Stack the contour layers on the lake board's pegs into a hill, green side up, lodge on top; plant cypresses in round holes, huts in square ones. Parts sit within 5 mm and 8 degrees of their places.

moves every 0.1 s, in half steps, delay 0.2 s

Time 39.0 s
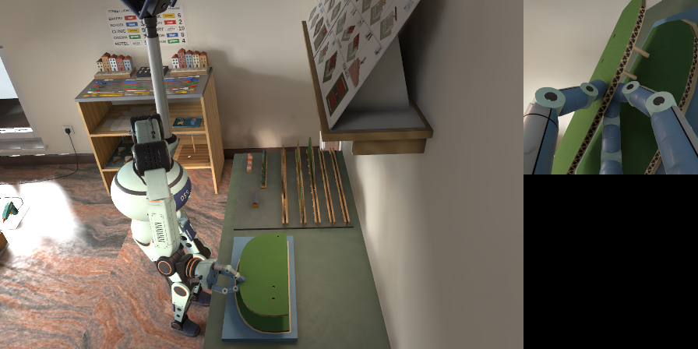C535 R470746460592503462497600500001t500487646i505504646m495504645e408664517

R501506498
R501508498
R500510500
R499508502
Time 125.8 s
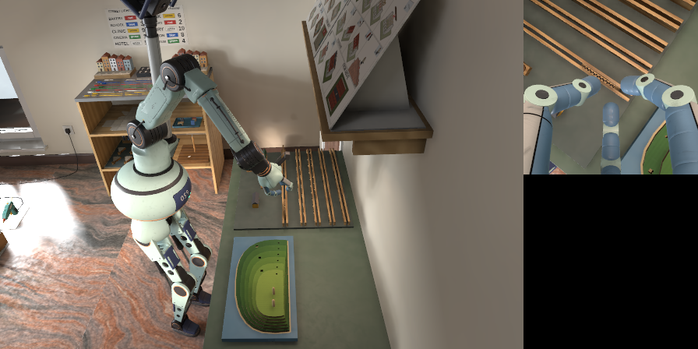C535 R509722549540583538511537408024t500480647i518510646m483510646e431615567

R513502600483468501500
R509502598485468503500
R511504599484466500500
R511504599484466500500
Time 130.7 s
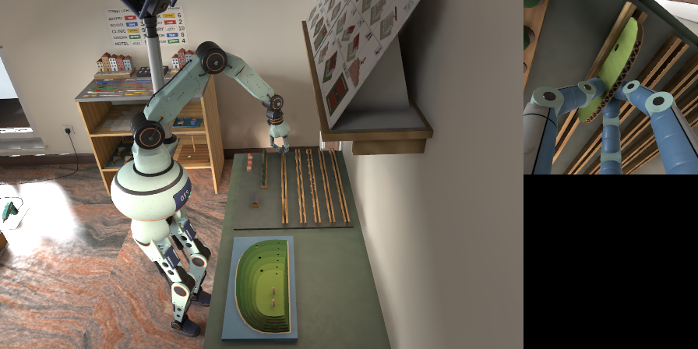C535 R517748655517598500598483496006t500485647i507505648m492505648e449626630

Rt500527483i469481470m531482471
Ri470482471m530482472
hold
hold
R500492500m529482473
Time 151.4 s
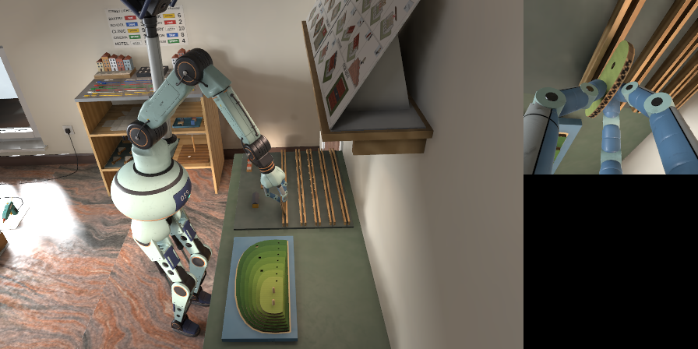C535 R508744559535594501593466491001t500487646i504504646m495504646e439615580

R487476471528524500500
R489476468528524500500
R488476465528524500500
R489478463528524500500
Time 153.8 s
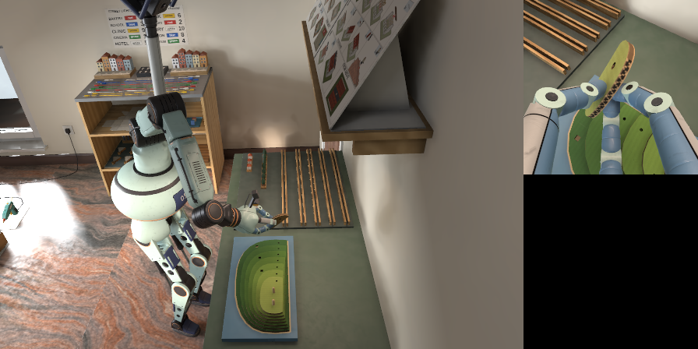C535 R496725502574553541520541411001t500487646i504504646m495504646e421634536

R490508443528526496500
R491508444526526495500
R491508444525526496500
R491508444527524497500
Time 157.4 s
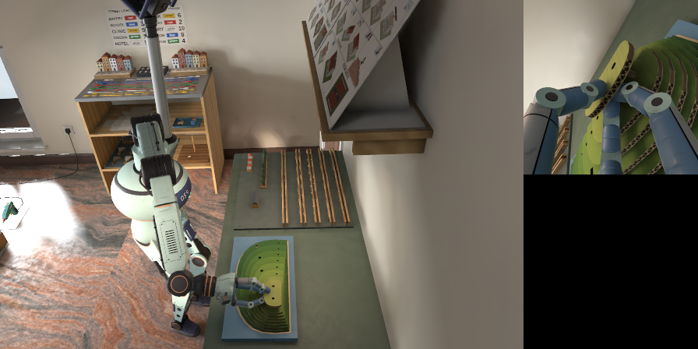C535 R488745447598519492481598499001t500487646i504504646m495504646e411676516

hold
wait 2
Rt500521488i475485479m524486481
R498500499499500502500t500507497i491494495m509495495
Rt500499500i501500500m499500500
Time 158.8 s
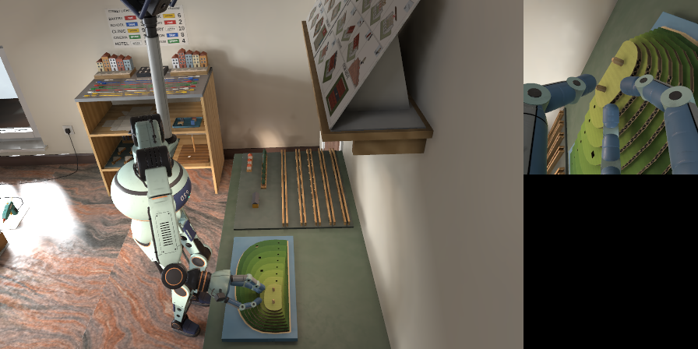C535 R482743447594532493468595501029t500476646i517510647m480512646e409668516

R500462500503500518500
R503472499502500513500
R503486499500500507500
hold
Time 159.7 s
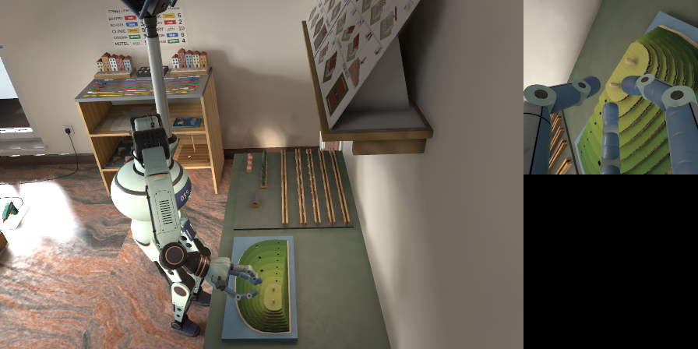C535 R481735447588547494453588503025t500480646i518511647m482510647e409654520

R478478517488482505500
R483480525485476505500t500489500i511506500
R489486535483470506500
R494492541480468507500
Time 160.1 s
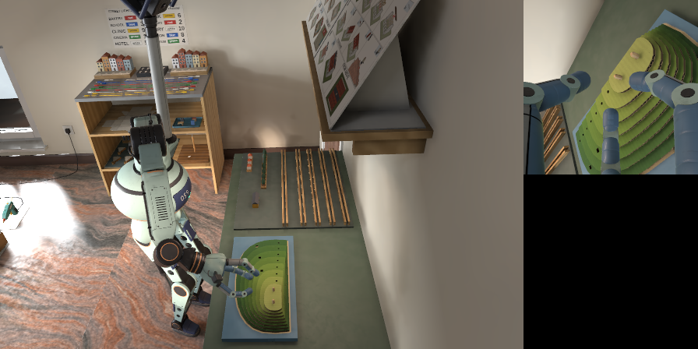C535 R477731450587549498451587494050t500466646i528516647m472516647e407650521

R498492543481468505500
R499494548483468506500
R500496551483468506500
R502498552483468506500
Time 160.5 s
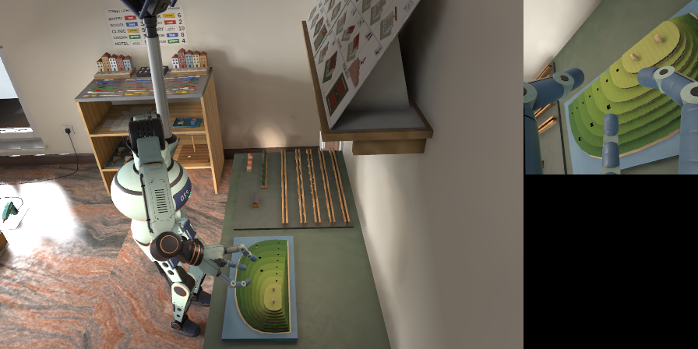C535 R475728459584553510452582470060t500462646i533519647m467519647e407646523

R504498556482466508500
R506500557483466506500
R505500559483466506500
R505500559483468506500
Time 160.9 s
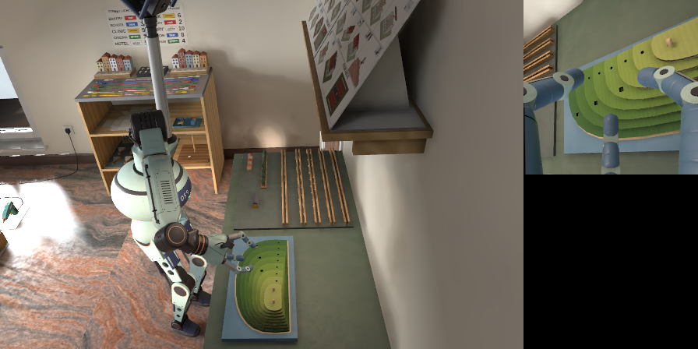C535 R476728471577559522458574448060t500462646i533519647m467519647e409641526

R508500558483468506500
R507502560484466507500
R507502560484466507500
R507504560483468506500
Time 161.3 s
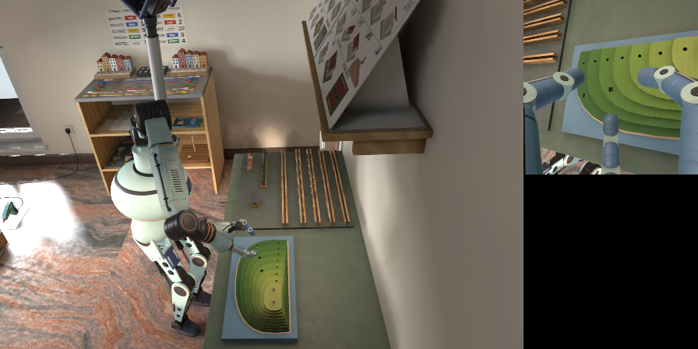C535 R477728484568566532471564429060t500462646i533519647m467519647e413635531

R507504562484466504500
R507502562485466505500
R508504561484468507500
R507504562483466506500
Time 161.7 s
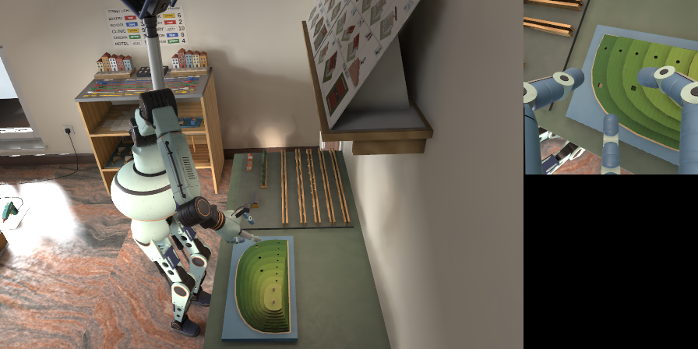C535 R478729498556573538488553416060t500462646i533519647m467519647e417629537

R507504562484466504500
R506504564484466504500
R506504561484466504500
R507506562484466504500
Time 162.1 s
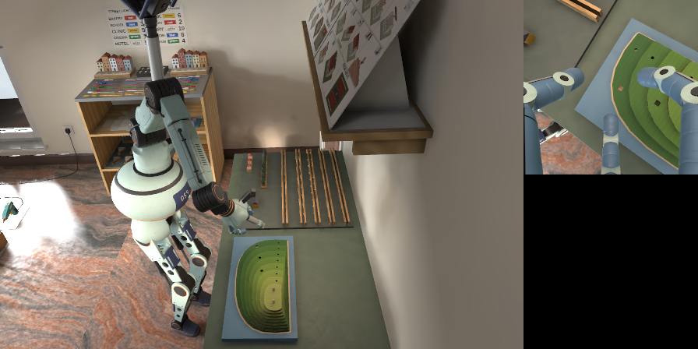C535 R479730512543581541509541409060t500462646i533519647m467519647e421624545

R507508562485468505500
R506508561485468505500
R506508561485466503500
R506508564485464503500
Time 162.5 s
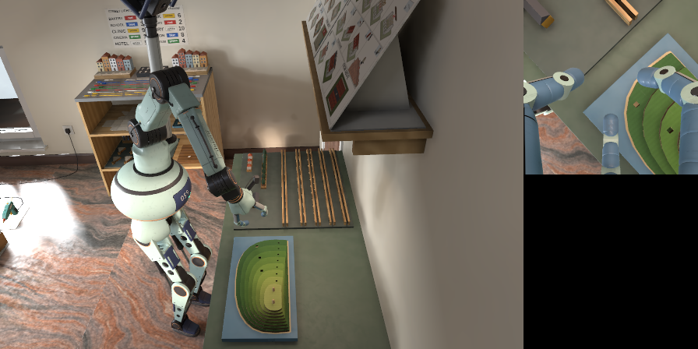C535 R481732527528588539534529410060t500462646i533519647m467519647e425618556

R506510561485466503500
R504512560485468503500
R504512560485466503500
R506512561485466503500
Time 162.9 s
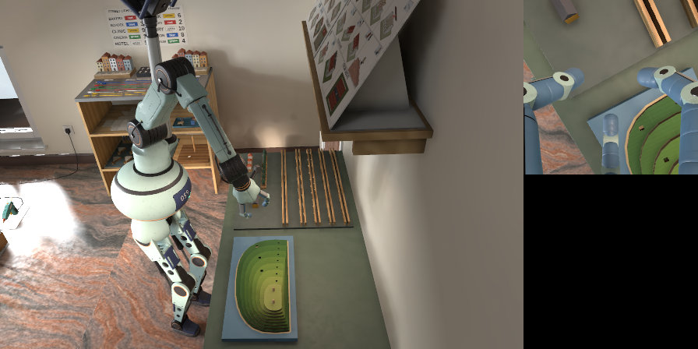C535 R481734539518592535553521418060t500462646i533519647m467519647e428615562

R507514560485466503500
R504514556486466501500
R503516558486466501500
R501516557486466501500
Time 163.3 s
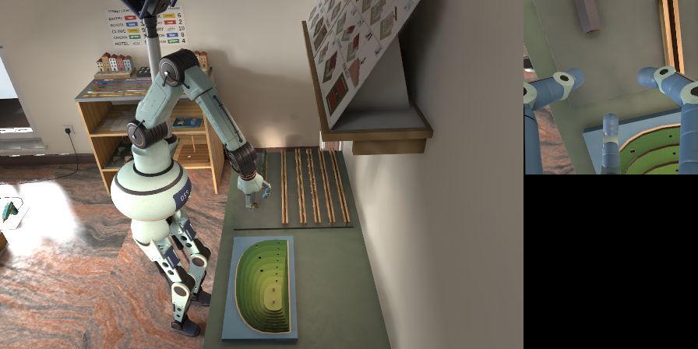C535 R482737552508596527573513432060t500462646i533519647m467519647e431612571

R502518555486466501500
R503518550487466499500
R502520548487466499500
R500522544487466499500
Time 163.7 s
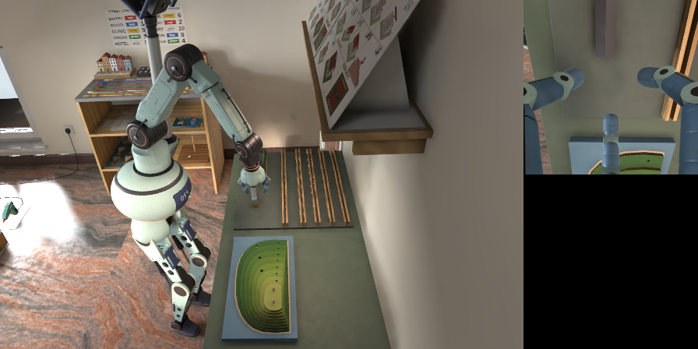C535 R483741564502599517588507453060t500462646i533519647m467519647e434611579

R501524542487466499500
R500524535488466497500
R500524528488468497500
R499518518491478499500
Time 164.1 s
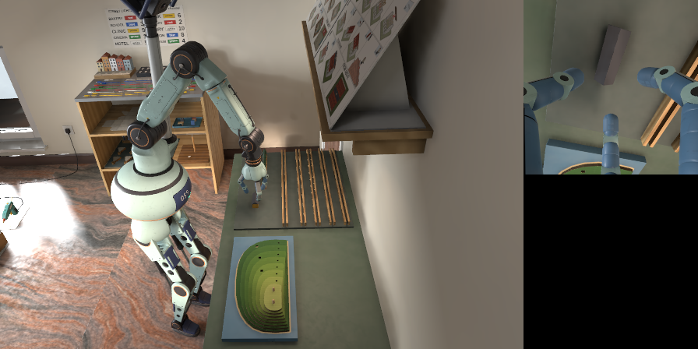C535 R483746574499600507597502477060t500462646i533519647m467519647e437612586

R500512512496486500500
R500506504498494499500
hold
hold
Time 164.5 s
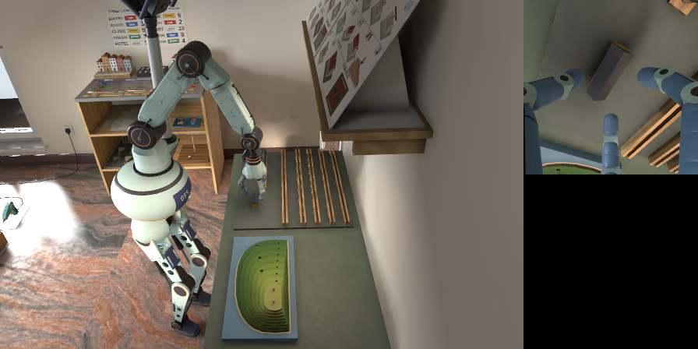C535 R483750578500600500600500495060t500462646i533519647m467519647e439613590

R500500500
R500502500
R502508501
R501514503
R501520503
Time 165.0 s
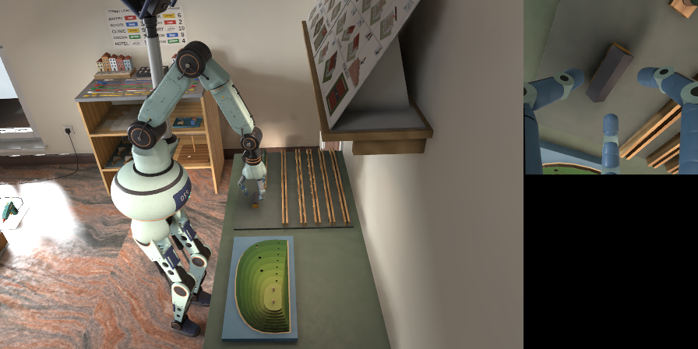C535 R483751578500600500600500496060t500462646i533519647m467519647e440613590

R499528502
R500530500
R500528500
R500522500
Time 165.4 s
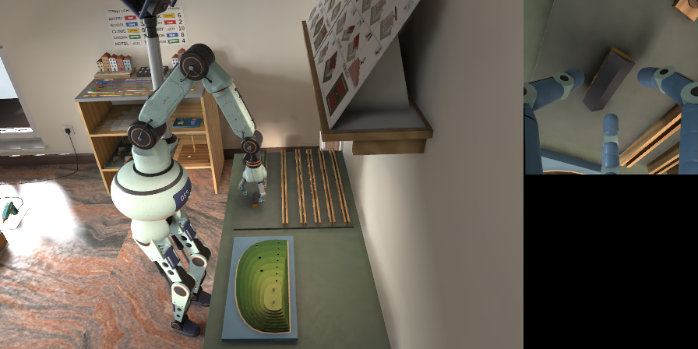C535 R483755579500600500600500496060t500462646i533519647m467519647e443616589

R500516500
R500508500
hold
R500500500
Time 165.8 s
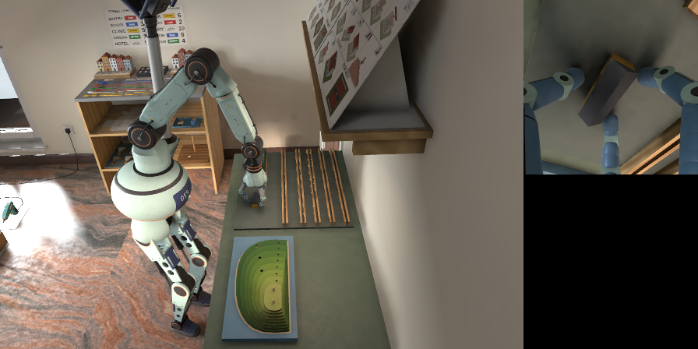C535 R483760579500600500600500496060t500462646i533519647m467519647e446619589

Rt500505500i495497500m505497500
hold
hold
Rt500505500i495497500m505497500
Ri495497500m505497500
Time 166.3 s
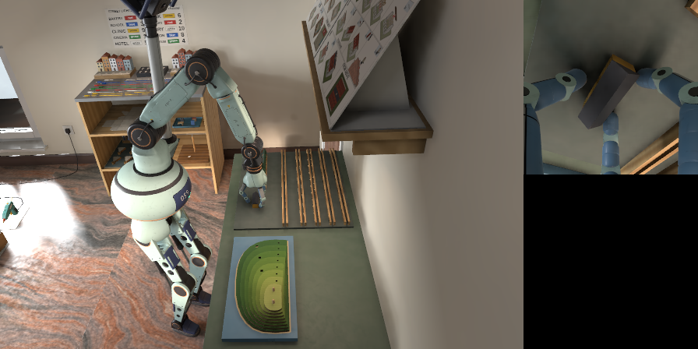C535 R483760579500600500600500496053t500466646i530517647m470517647e446619588

Rt500505500m505497500
Rt500505500i495497500m505497500
Ri495497500m505497500
Rt500505500i495497500m505497500
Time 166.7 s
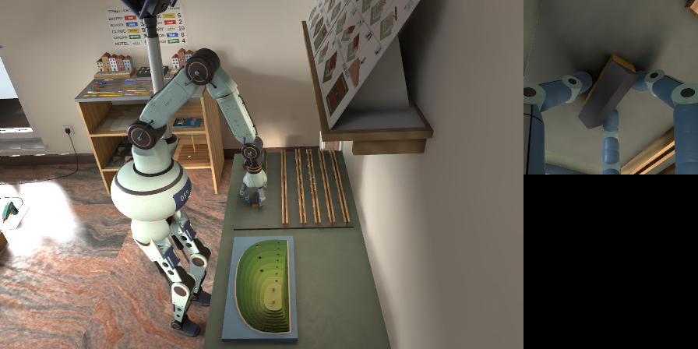C535 R483760579500600500600500496040t500472646i524514647m476514647e446619588

Rt500502500i495497500m505497500
Rt500499500i495497500m501499500
Ri495497499
Rt500504499i497498498m504497498
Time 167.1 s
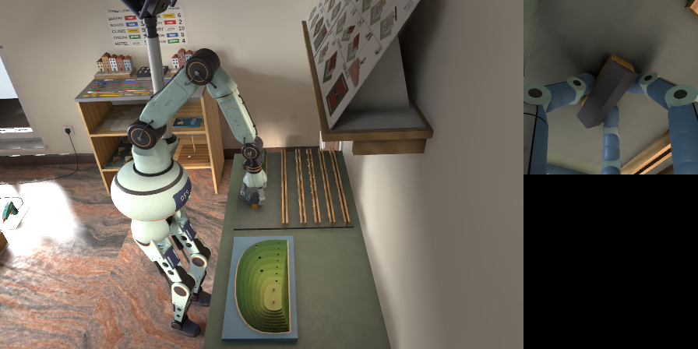C535 R483760579500600500600500496032t500474647i520512647m480512647e446619588

Rt500508498i494496497m508495497
Rm508495497
Ri496496498m505496498
Ri498495498m501496499
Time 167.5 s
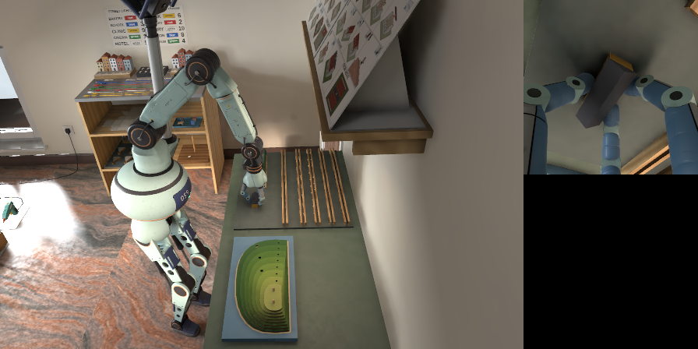C535 R483760579500600500600500496027t500474647i516511646m483511646e446619588

hold
hold
R500494500
R500486500i500495499m500496499
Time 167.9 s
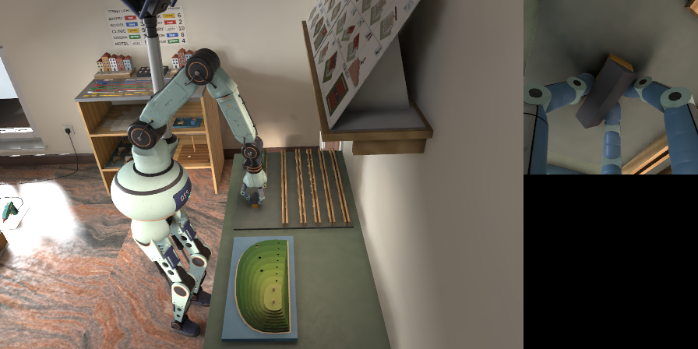C535 R483760579500600500600500496024t500474647i514510645m486510646e446619588

R500472496
R500458488
R499440474
R498430464497502501500
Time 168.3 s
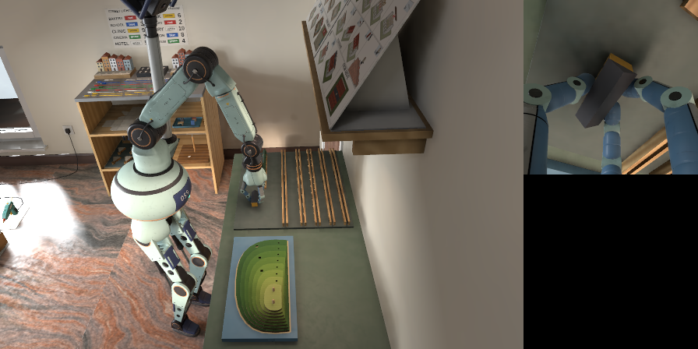C535 R483757579500600500600500496025t500474647i515510645m486510646e444617589

R498426460
R498428460
R500444468t500507497m499495499
R499464478497502501500
